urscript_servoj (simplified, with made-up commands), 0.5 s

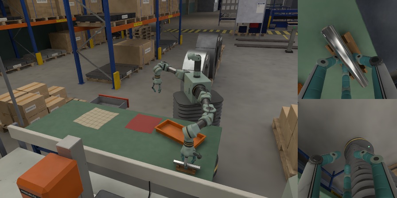R joints 103 60 -87 132 -116 119 39, 354 -263 941, 0 -1 -100, -99 11 0, 38, tips 0 -27 146, 23 13 147, -23 13 147. L joints 106 81 -106 43 -124 104 -11, 336 794 876, 4 9 -99, 50 86 10, 16, tips 0 22 146, 8 -10 143, -8 -10 143. Torso joints 264. Base. Camera 658 1736 1814, -9 -90 -43, -99 12 -3
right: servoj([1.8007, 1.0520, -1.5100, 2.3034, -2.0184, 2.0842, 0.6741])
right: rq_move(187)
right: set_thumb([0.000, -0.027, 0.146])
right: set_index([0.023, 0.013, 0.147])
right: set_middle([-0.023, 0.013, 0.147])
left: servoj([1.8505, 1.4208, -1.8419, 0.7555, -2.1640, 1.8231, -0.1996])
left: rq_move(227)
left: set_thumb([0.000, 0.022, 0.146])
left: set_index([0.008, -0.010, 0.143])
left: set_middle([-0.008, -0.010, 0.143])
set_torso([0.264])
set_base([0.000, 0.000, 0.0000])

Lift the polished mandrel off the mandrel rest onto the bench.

right: servoj([1.8001, 1.0543, -1.5101, 2.3042, -2.0186, 2.0833, 0.6733])
right: rq_move(188)
right: set_thumb([0.000, -0.027, 0.147])
left: servoj([1.9160, 1.4134, -1.8409, 0.7497, -2.2371, 1.8940, -0.2372])
left: rq_move(253)
left: set_thumb([0.000, 0.006, 0.139])
left: set_index([0.001, 0.000, 0.137])
left: set_middle([-0.001, 0.000, 0.137])
set_base([0.000, 0.000, -0.0005])
